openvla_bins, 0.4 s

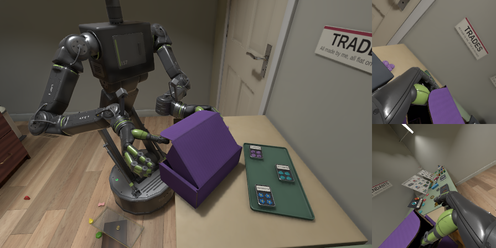R -76 79 494, 93 35 -8, -25 49 -84, 96, tips 15 -8 124, 21 102 125, 4 102 125, -13 103 122, -28 102 104. L 112 -2 615, 55 54 -64, -82 22 -52, 0, tips 15 -40 125, 20 -53 125, 4 -55 125, -12 -55 122, -27 -57 109. Base. Camera 481, 0 -83 -56

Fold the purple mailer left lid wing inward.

110 122 131 107 75 146 254 128 128 128 128 128 128 128 128 128 128 128 128 128 128 128 128 128 128 128 128 128 0 128 128 128 128 128 128 128 128 128 128 128 128 128 128 128 128 128 128
